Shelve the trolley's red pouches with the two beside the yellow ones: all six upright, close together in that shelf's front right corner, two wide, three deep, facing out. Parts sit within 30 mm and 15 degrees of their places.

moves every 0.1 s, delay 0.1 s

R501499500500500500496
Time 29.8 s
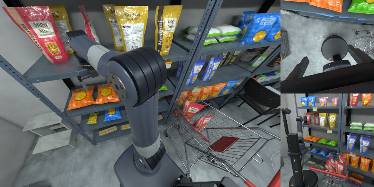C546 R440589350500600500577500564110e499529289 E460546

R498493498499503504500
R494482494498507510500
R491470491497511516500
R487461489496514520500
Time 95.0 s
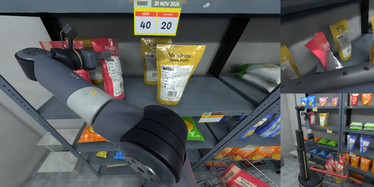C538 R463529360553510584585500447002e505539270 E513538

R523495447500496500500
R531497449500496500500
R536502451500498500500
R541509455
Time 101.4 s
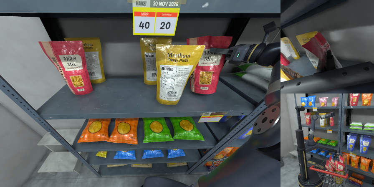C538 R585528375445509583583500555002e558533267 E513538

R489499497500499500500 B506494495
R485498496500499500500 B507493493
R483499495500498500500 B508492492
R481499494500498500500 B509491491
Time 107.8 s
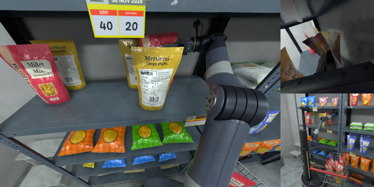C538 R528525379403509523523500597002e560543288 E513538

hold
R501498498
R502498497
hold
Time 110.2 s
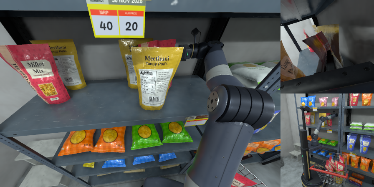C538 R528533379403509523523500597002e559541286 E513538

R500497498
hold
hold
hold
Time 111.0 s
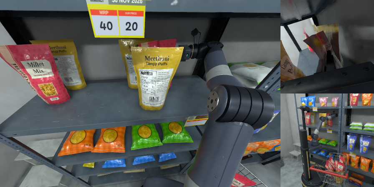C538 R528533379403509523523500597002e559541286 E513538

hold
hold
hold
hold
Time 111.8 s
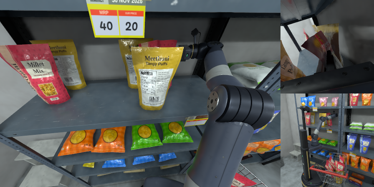C538 R528533379403509523523500597002e559542286 E513538

hold
hold
hold
hold
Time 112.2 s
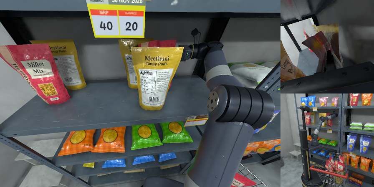C538 R528533379403509523523500597002e559542286 E513538

hold
hold
hold
hold
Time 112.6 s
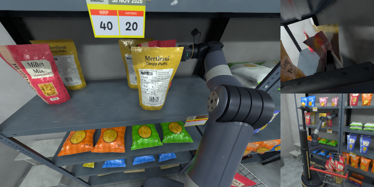C538 R528533379403509523523500597002e559542286 E513538

hold
hold
hold
R501494498
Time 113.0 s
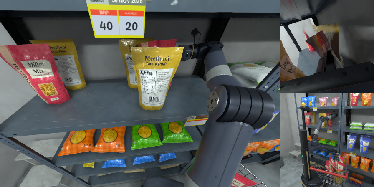C538 R528533379403509523523500597002e559542286 E513538

R501489498
R503491498
R506495498
R508498498
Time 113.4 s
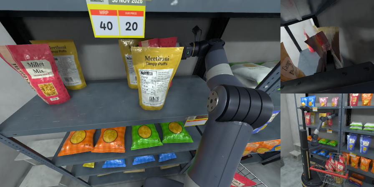C538 R529531379403509523523500597002e560542287 E513538

R508499497
R505502497
R502504498
R502505499
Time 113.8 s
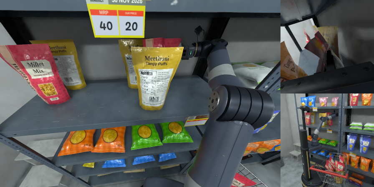C538 R532532379403509523523500597002e561542287 E513538

R504504499
R507503499
R509502498
R510501499
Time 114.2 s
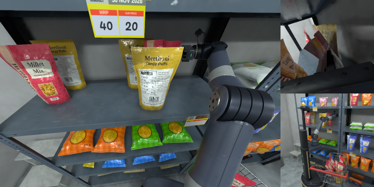C538 R533534379403509523523500597002e561542287 E513538

R511501499
R511502499
R510502499
R510502499
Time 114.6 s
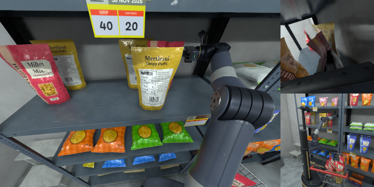C538 R538535379403509523523500597002e564544289 E513538

R511502499
R511502499
R510502499
R506501499
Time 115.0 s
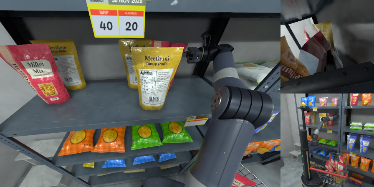C538 R542536380403508523523500597002e565545290 E513538

R502500499500500499540
R500500498500500499540
R500499498500501500540
R500499498500501500540
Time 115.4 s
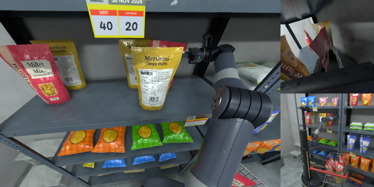C538 R544537380403509523523500597017e566546290 E513538

R500499498500500500540
R500500498500500500540
R500500499500500500540
R500499499500500500532
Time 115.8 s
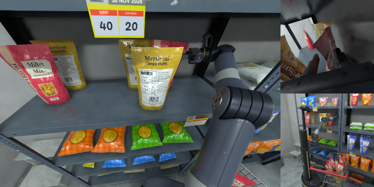C538 R544537380403509523523500597053e566545290 E513538

hold
hold
hold
hold
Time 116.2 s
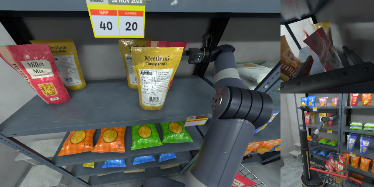C538 R544537380403509523523500597085e566545290 E513538

hold
R500499498
hold
R500499497
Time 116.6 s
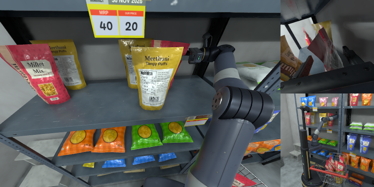C538 R544537380403509523523500597085e566545290 E513538

hold
R501500497
hold
R500499498
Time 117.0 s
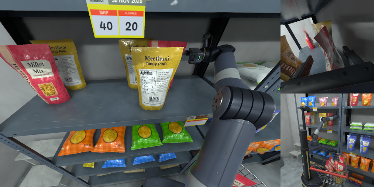C538 R544537379403509523523500597085e566545289 E513538

R500499498
R500499498
hold
hold
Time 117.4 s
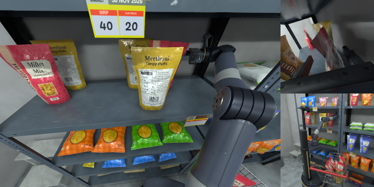C538 R544537379403509523523500597085e566545289 E513538

hold
hold
hold
hold
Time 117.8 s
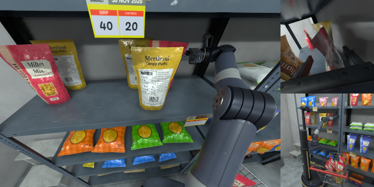C538 R544537379403509523523500597085e566545289 E513538

hold
hold
hold
hold
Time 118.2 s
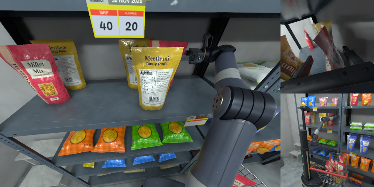C538 R544537379403509523523500597085e566545289 E513538

hold
hold
hold
hold
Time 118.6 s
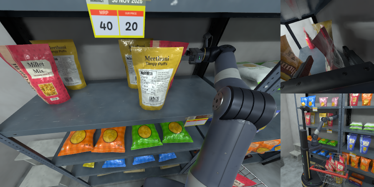C538 R544537379403509523523500597085e566545289 E513538

hold
hold
hold
hold
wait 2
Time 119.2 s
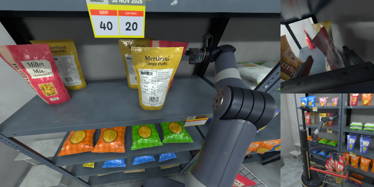C538 R544537379403509523523500597085e566545289 E513538

R513499498500505500500
R526499498500511500500
R530499497500515500500
R529499496500517499500
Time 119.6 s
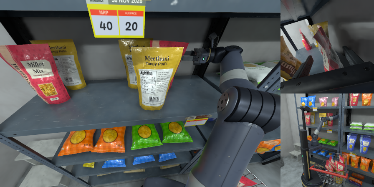C538 R551537379406509534534500594085e567543286 E513538

R526499495500518499500
R525499494501519500500
R520499490501521500500
R515499485500523500500
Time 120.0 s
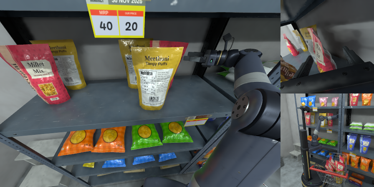C538 R564537376422508562562500579085e562535269 E513538

R511499480500525500500
R509500476500525500500
R508500475500525499500
R510501475498525500500
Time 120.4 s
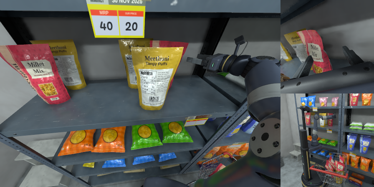C538 R568537367450508586587500550085e548529248 E513538

R517509473494523504500
R526519471489521509500
R532528472485518513500
R534532473483515515500
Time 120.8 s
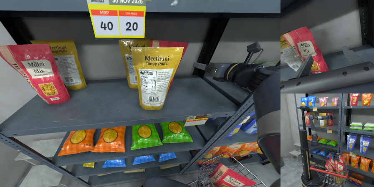C538 R577542356476516596597512522085e539530236 E513538

R535535473482513516500
R534536471481513517500
R532537469481513518500
R530536467482514517500
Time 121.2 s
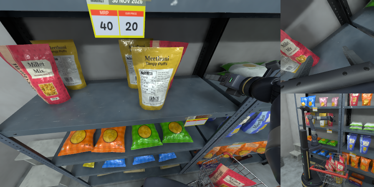C538 R592558344489537592592538496085e535530234 E513538

R529536464482515516500
R528536462483517515500
R529536460484519513500
R531535459484520512500
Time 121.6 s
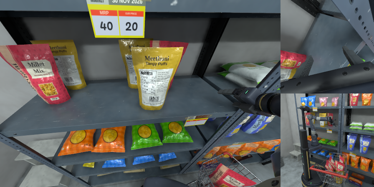C538 R604573328499558582576553463085e533530236 E513538

R532535460485521511500
R533537461485523510500
R533540465485523509500
R533545470486522509500
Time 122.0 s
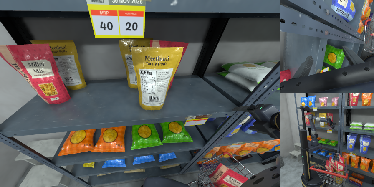C538 R618589311513575565550552431085e534530238 E513538

R534552477486522510500
R533555484487521511500
R533558490487520511500
R532559493488519510500
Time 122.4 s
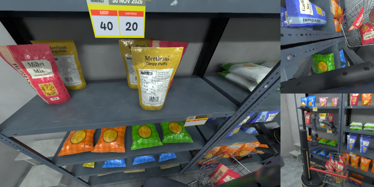C538 R632612302518588544517541410085e547529244 E513538

R530560496489519510500
R529559497490518510500
R528559498491517509500
R527560499491517509500
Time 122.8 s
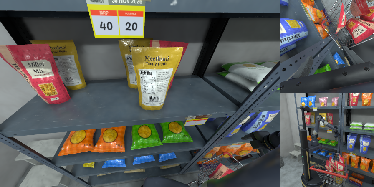C538 R645638300513596525486526405085e570533254 E513538

R526561500491517508500
R524560500492517507500
R522559500492517507500
R520555501492515506500
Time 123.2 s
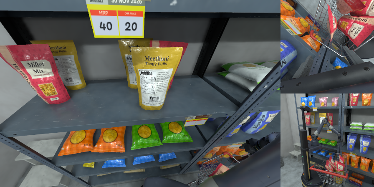C538 R656664299506599509459511409085e593547266 E513538

R516546501494512504500
R511533501496509502500
R505517500498505501500
R501505500
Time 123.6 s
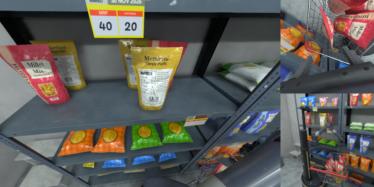C538 R662682300500600500444500417085e607562273 E513538

hold
R499499500500500500500
hold
R500502499500500500475
R502515493
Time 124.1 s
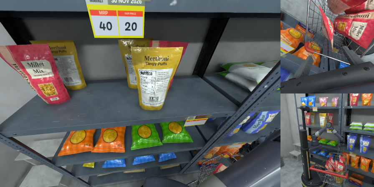C538 R663682300500600500444500417085e608563274 E513538

R505529488
R509539485
R512543485
R513543487
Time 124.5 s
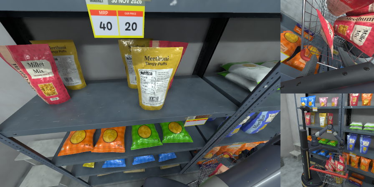C538 R666696295500600500444500417060e614570273 E513538

R511542491
R507538495
R502535498
R500534499
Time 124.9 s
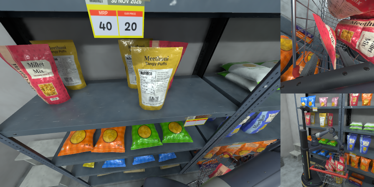C538 R670714291500600500444500417060e623585273 E513538

R499533500
R500530500
R499526500
R499515500
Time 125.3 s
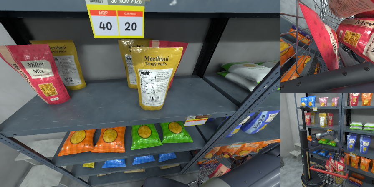C538 R670728291500600500444500417060e626597274 E513538

hold
hold
R499499499500500500460
R500499499500501500460
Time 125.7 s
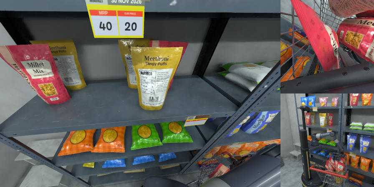C538 R670731291500600500444500417059e627600275 E513538

R500499500500501500460
R499499500500500500460
R499500500500499500463
hold
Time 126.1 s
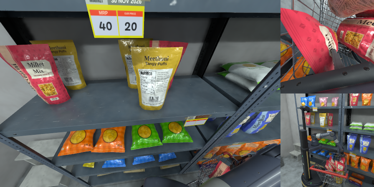C538 R670731291500600500443500418024e627600275 E513538

hold
hold
hold
hold
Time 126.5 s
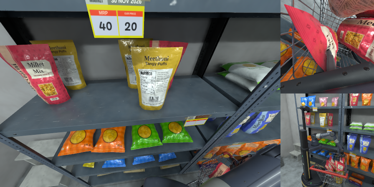C538 R670731291500600500443500417002e627601275 E513538

hold
hold
hold
R499499500
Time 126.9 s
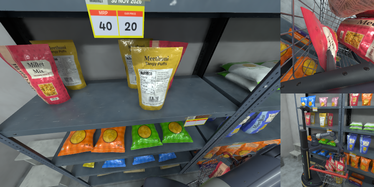C538 R670731291500600500444500417002e627601275 E513538

R498499501
hold
hold
R500499500
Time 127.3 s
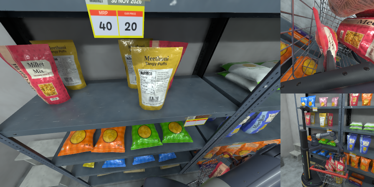C538 R670731292500600500444500417002e627600275 E513538

hold
hold
hold
hold
hold
